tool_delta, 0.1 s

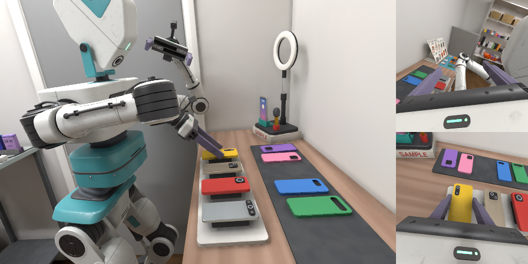R 47 311 726, 70 71 -2, -3 0 -100, 64. L -91 -39 734, 7 18 -98, -89 -43 -14, 128. Camera 368, -3 30 95, 100 10 0

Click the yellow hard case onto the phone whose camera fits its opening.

R489500511500497500489 L500499500500500500500
